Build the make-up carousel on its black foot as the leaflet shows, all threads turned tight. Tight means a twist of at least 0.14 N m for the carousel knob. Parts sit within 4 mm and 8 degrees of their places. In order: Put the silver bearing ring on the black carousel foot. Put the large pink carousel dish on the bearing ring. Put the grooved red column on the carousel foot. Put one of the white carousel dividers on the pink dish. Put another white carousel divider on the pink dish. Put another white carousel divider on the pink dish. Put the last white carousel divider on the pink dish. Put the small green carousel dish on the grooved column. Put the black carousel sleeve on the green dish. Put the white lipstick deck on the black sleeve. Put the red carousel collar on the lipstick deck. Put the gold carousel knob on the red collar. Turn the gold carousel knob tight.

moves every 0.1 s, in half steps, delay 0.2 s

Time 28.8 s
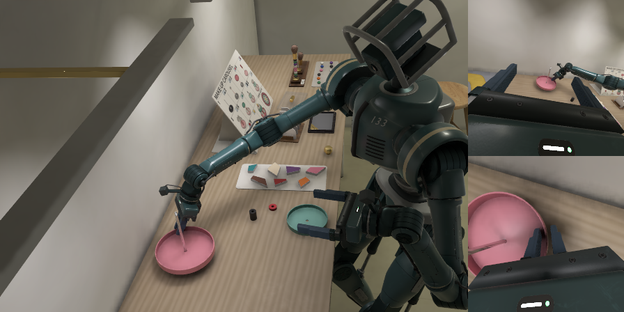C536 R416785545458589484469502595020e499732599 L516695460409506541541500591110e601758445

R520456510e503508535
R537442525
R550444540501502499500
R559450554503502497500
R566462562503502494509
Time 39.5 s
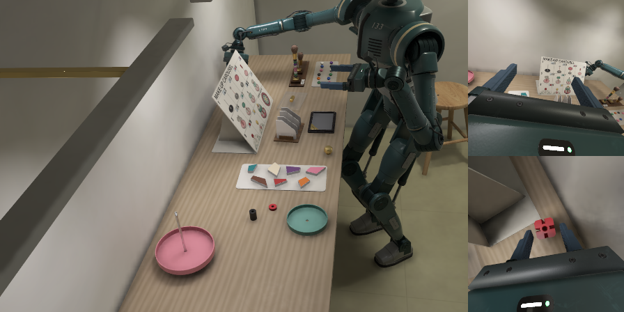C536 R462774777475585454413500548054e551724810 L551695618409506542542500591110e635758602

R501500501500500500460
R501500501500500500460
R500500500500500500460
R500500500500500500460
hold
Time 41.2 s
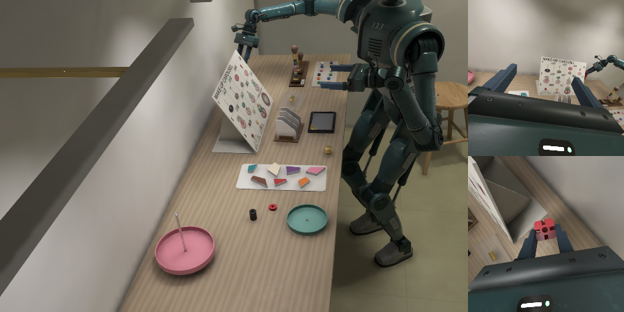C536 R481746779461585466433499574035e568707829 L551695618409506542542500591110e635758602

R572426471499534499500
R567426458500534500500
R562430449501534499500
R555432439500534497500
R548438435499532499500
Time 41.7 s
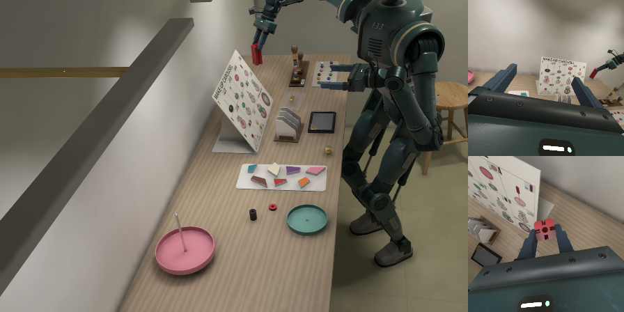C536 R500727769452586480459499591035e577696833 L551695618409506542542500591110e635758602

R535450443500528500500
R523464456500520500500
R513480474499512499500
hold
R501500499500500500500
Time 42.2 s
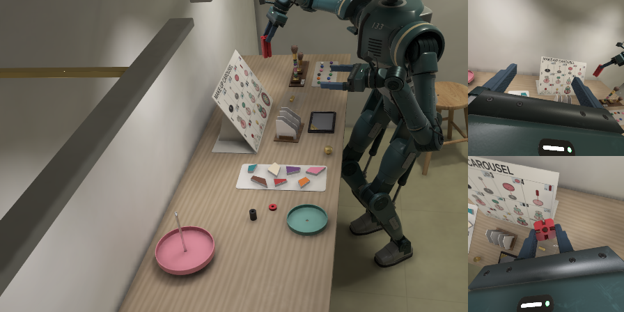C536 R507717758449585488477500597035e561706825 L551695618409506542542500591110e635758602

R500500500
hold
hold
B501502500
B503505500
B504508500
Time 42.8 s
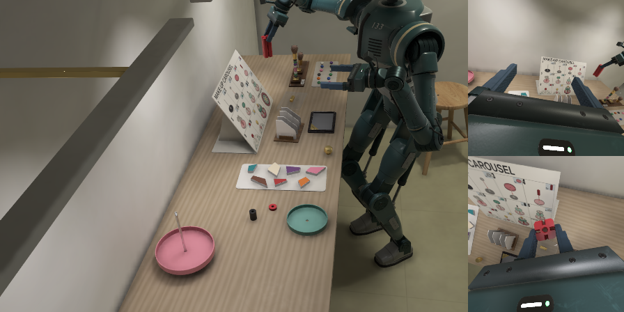C536 R507717758449585488477500597035e561707824 L551695618409506542542500591110e635758602

B505509500
B506511500
B507513500
B508515500
B510517500
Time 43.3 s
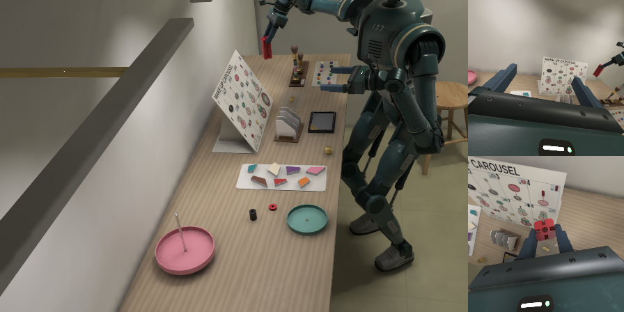C536 R506717752450585488477500597035e560707818 L550695612409506542542500591110e634758596

B511518500
B511520500
B512522499
B513524499
B515525500
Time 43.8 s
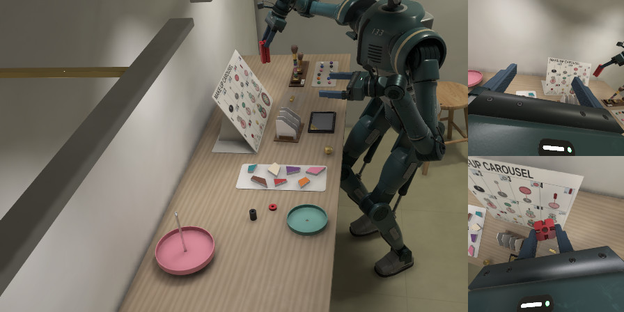C536 R503717741449585488477500597035e557707807 L547695601409506542542500591110e632758585

B516527500
B516528500
B516530500
B517531500
B519533499
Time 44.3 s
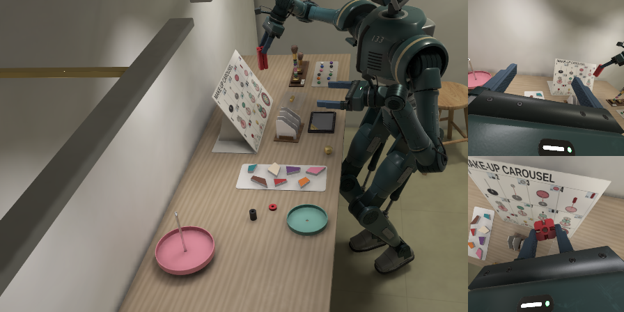C536 R500717726450586488477500597035e554707791 L544695586409506542542500591110e628758569

B520534499
B520535500
B520536500
B521538500
B521538500
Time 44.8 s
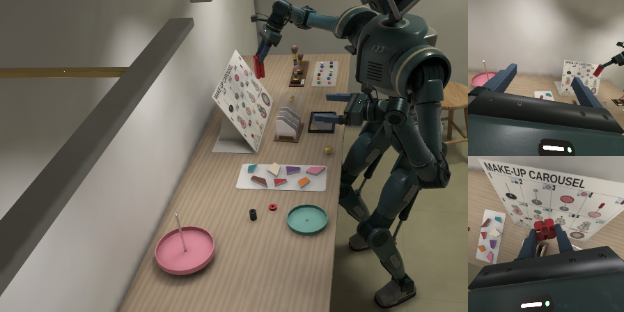C536 R496717706449585488477500597035e549707771 L539695567409506542542500591110e623758548

B522539500
B522540499
B523540499
B523541500
B523541500
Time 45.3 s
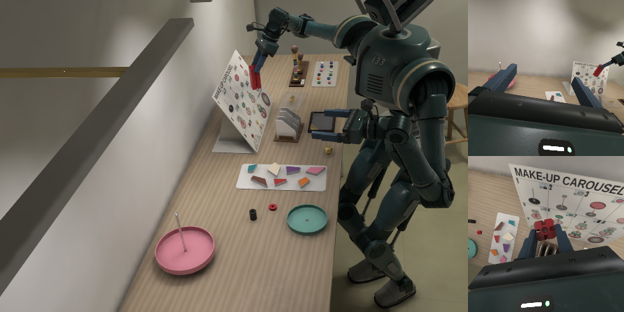C536 R490717681449585488477500597035e544707748 L533695541410506542542500591110e618758525

B523542500
B524542499
B524542500
B524541500
B523541500
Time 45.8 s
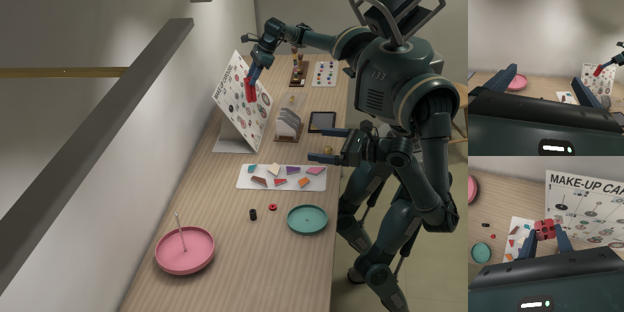C536 R485717659449585488478500597035e539707723 L528695519410506542542500591110e612758500

B523542499
B523542499
B524542500
B524541500
B523540500
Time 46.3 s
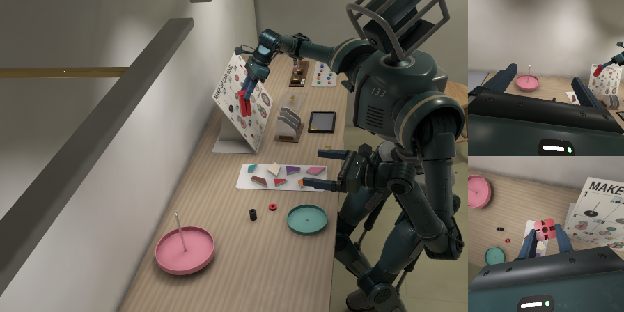C536 R480717634449585488478500597035e533707698 L523695494410506542543500590110e606758475

B522540499
B521539499
B521538500
B521537500
B521536500
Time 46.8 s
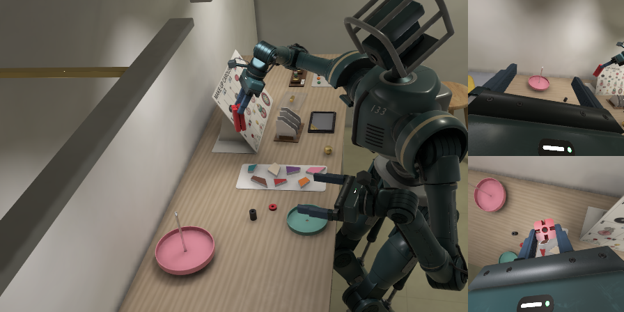C536 R474717611449585489478500598035e528707675 L517695471410506543543500590110e601758452

B520534500
B519533500
B518533499
B518532499
B517531500
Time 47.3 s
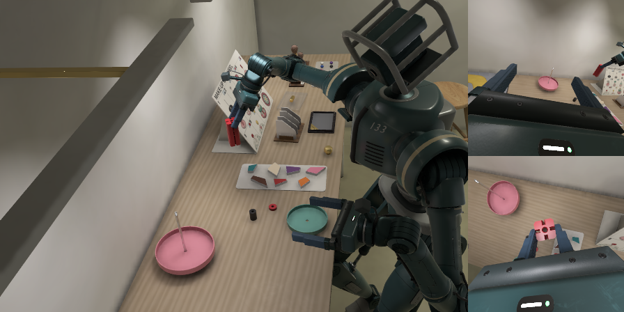C536 R469717588449585489478500598035e524707655 L512695448410506543543500590110e596758432

B516529500
B515527500
B514525500
B513523500
B513522500
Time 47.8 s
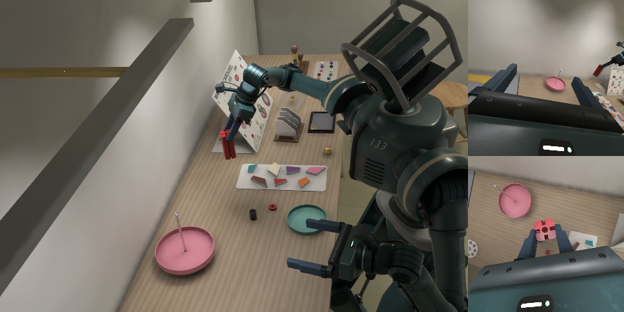C536 R465717572449586489478500598035e520707638 L508695431410506543543500590110e592758415

B512520500
B510518500
B509517499
B508515499
B507513500
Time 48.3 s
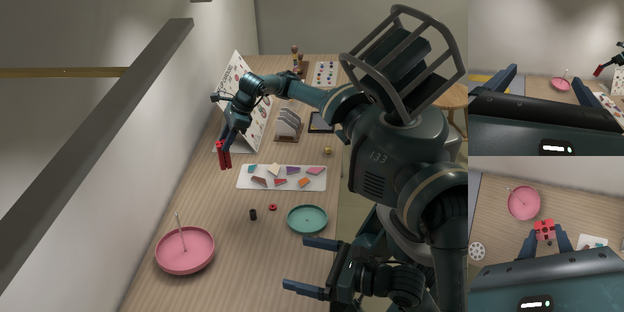C536 R463717560449586489478500598035e517707626 L505695420410506543543500590110e589758403

B506510500
B505509500
B504507500
B503505500
hold
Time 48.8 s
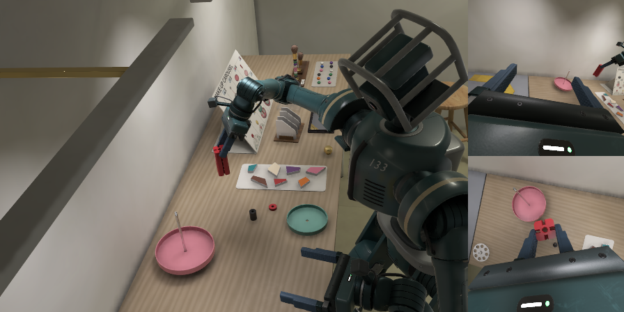C536 R461717554449586489478500598035e516707620 L504695414410506543543500590110e588758397

hold
hold
hold
hold
R512486481
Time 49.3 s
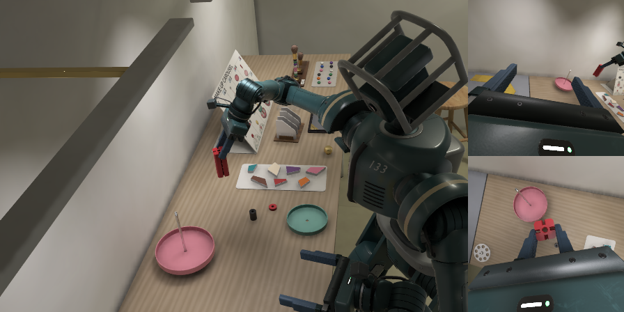C536 R461717554449585489478500598035e516707620 L503695413410506543543500590110e588758397

R526472459e456502468
R537466431e437484451
R544470416500504500500e426470436
R538478407500516500500e418456418
R523488402501528499500e418442402 Le501500499
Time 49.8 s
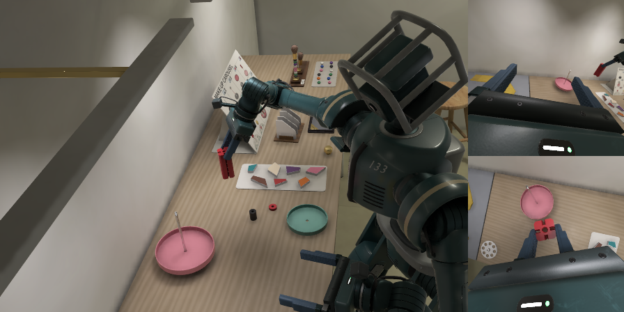C536 R468711541449585489479500598035e504704610 L503695413410506543543500590110e588758397

R488496409501540499500e430438399
R453502423500548500500e450436409
R423510454500550500500e474440436
R406518482499550501500e489446458
R401526500497548500500e496456469
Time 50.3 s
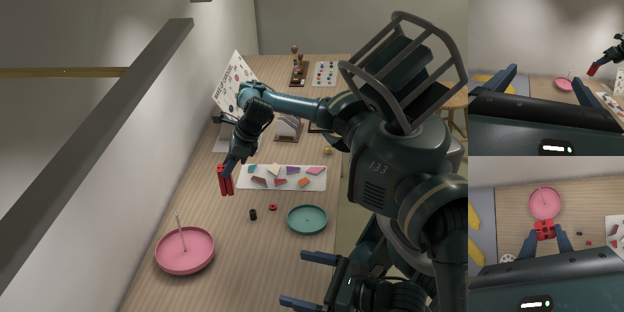C536 R459711520450586511520499598035e488688586 L503695413410506543543500590110e588758396

R406532509499546501500e497464470
R426534511499538501500e496476475
R450532511499528501500e495494482
R475520507
R492510503499504499500
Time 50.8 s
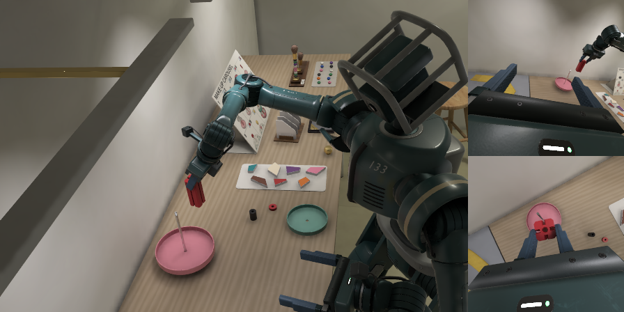C536 R440719522456585527552500586035e486680578 L503695413410506543543500590110e588758397

hold
hold
R482504502
R462510503
R448514501499500501500
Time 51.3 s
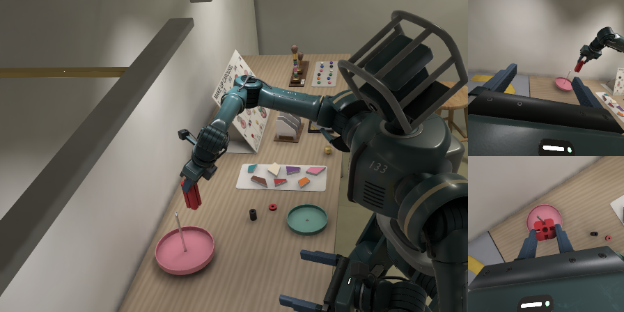C536 R439719522456586527552500585035e486681578 L504695413410506543543500590110e588758397

R444516503
R449514503500500503500
R460510502500500503500
R480512501
R494516500
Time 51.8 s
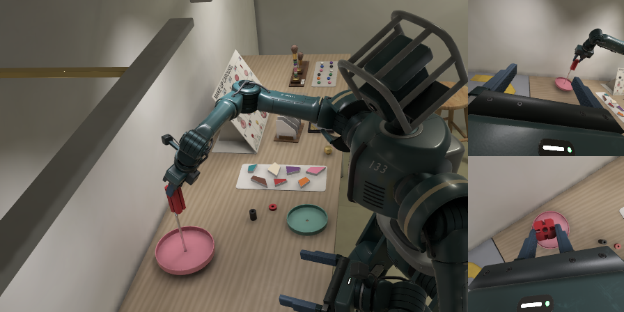C536 R425723523455585527552501585035e484683574 L503695413410506543543500590110e588758397

R500518500
R500522500
R500540500
R500558500
R500572500
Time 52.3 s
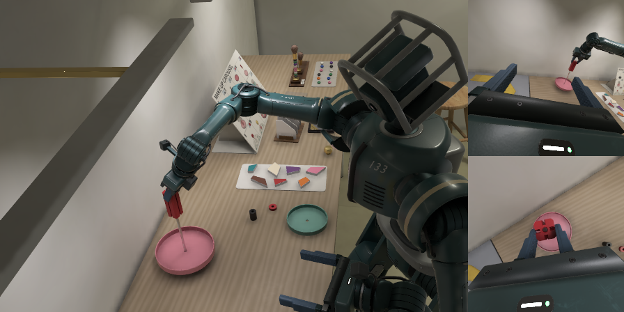C536 R425729523455585526552501585035e484686575 L503695413410506543543500590110e588758397

R500580500
R500582500
R500582500e499530499
R500582500
R500580500
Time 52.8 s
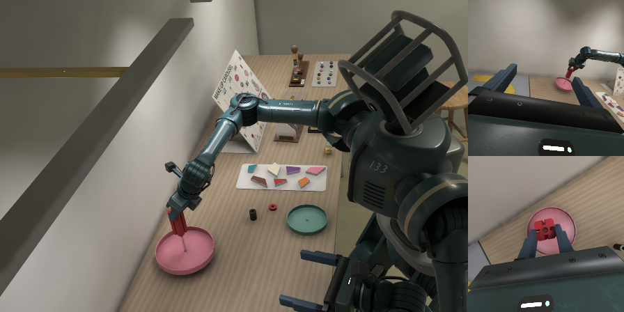C536 R425750523455585526552501585035e483695575 L504695413410506543543500590110e588758396

R500566500
R500550500
R500534500
R499526501
R499514501
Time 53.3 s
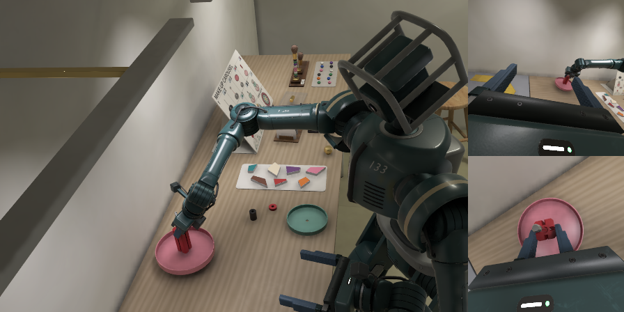C536 R425767523455585526552501585035e483702573 L503695413410506543543500590110e588758396

hold
hold
R500504500500500500517
hold
R500502500
hold
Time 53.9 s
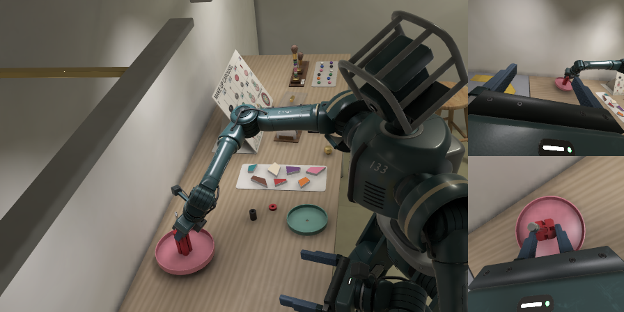C536 R424768523455585527552501585049e483703573 L503695413410506543543500590110e588758396

hold
hold
R511478494
R525452487
R538434488499500499500
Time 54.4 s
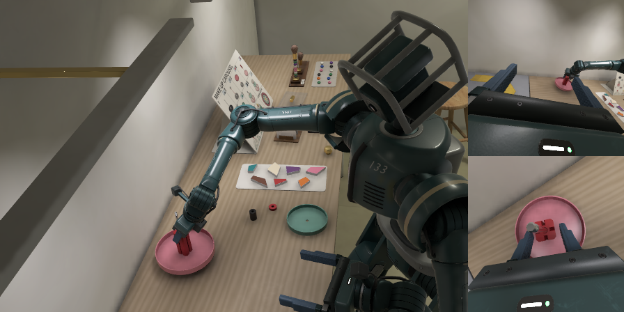C536 R425766522455585526552501585052e483703573 L503695413410506543543500590110e588758396

R548428497498498496500
R558434522495496493500
R566446549497496492500e525468571
R567460572497496492500e537474590
R562474583495496490500
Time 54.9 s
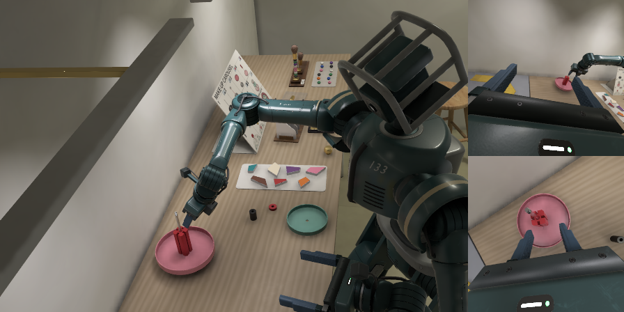C536 R439749525457588523550502587052e486695583 L503695413410506543543500590110e588758396

R560484592495496490500
R557492595495496490497
R555496595497496492500
R552500595498496490496
R550502596498496490500
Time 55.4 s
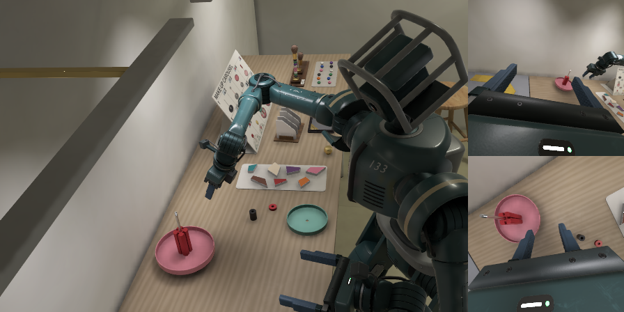C536 R455745549463591518547502588049e502694609 L503695413410506543543500590110e588758397

R549504598495496490497
R549504598495496490500
R548506597497496492495
R548508597498496490500
R548510597498496490497e611518532
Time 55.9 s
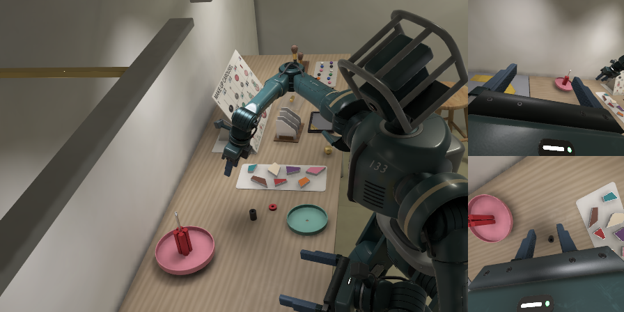C536 R468746574470595513543501590037e529697627 L503695413410506543543500590110e588758397

R548510599497496492500e613522524
R546510598497496492496e607520516
R545512597497496492500e597514506
R545514600498496490495e586512500
R545512600498496490500e579512496
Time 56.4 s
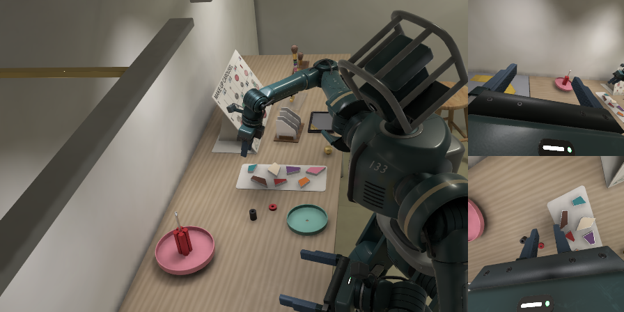C536 R481749600477597509540501592030e558702633 L504695413410506543543500590110e588758396

R543512598498496490497e563508492
R543514598498496490500e556506491
R545516600497496492500e549502490
R543516598497496492500e541504491
R542514597497496492500
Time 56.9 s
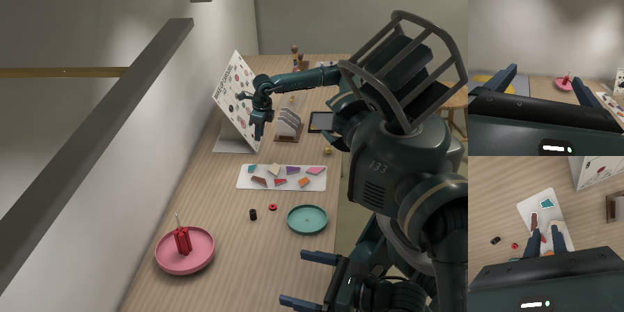C536 R493753626485599505536501593022e575704631 L503695413410506543543500590110e588758397

R541516598500496492500
R543518598500494492497
R541516598498494490500e503498500
R541516598498496490500e493504502
R539518597500496492500
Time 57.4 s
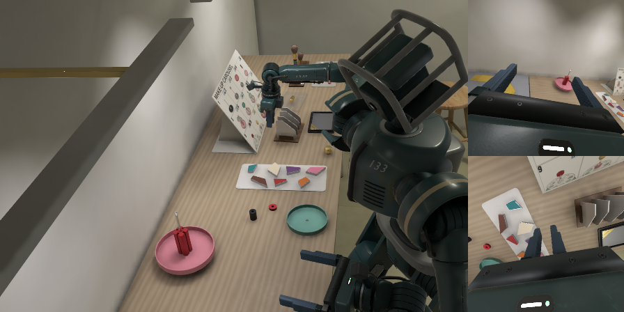C536 R504757652493600502532501595019e580703630 L504695413410506543543500590110e588758397

R539516591498496493500
R532514575498496493500
R523510555500498494500
R510506528
R503502511
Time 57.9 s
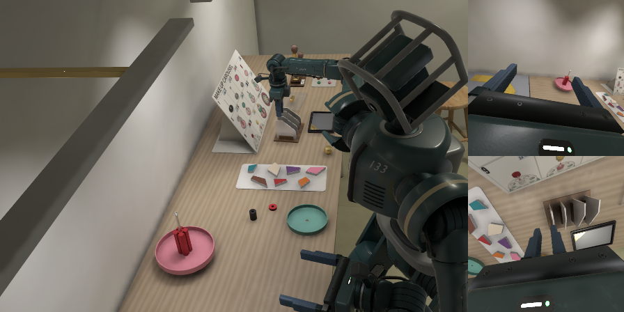C536 R513761673500600499529501596019e575702631 L503695413410506543543500590110e588758397

hold
hold
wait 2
R499524499
R499550499501498499500e494516500
R499562499e492522500
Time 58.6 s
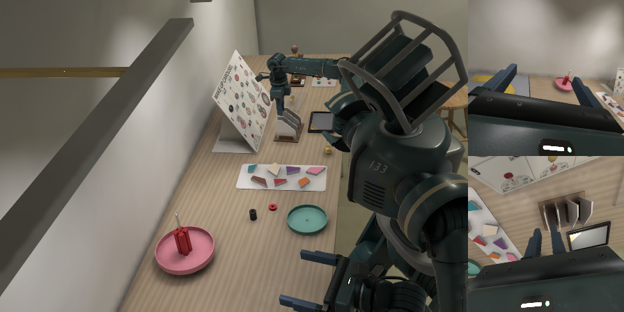C536 R514763675500600500530500596019e574702631 L503695413410506543543500590110e588758397

R499556501
R500546500
R500534500
R500518500
R500506500
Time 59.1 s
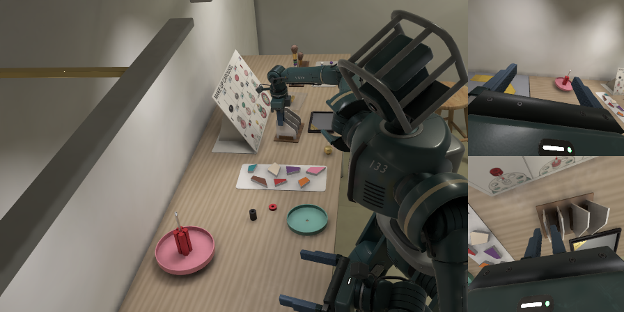C536 R513777674501600500529499596019e572706631 L503695413410506543543500590110e588758397

hold
R500500500500500500481
hold
hold
hold
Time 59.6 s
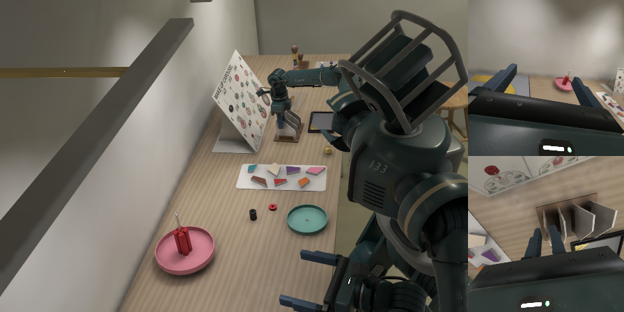C536 R513778674501600500529499596010e572706631 L503695413410506543543500590110e588758397

hold
hold
R500476500
R500450500
R502438491500502500500e514490499
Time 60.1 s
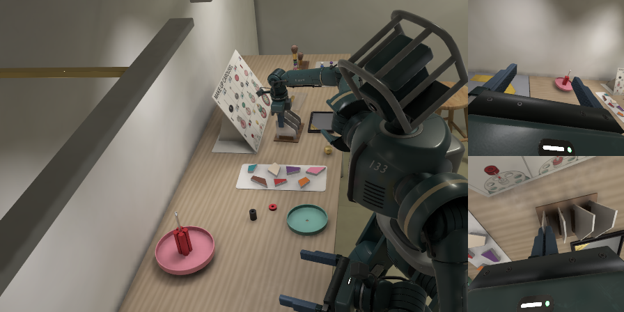C536 R513774674500600500529499596002e572706631 L503695413410506543543500590110e588758397

R503440479500506500500
R507452450500514500500
R513468420500520500500
R516478401499524499500e556500483
R516480396497526500500e551504482
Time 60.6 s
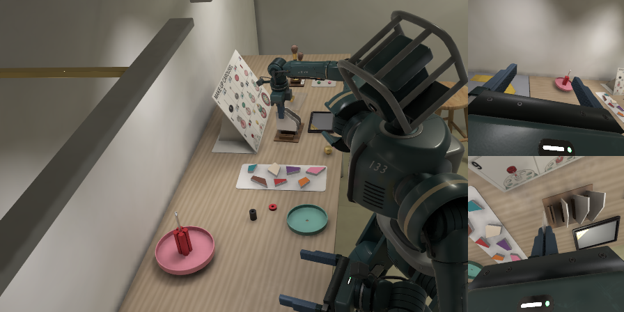C536 R515762662500600501539499592002e581702629 L503695413410506543543500590110e588758396

R513480393497528500500e542502484
R511480392499528499500e535502485
R509482392499526499500
R504482391499526501500
R503482389499526501500e507498495
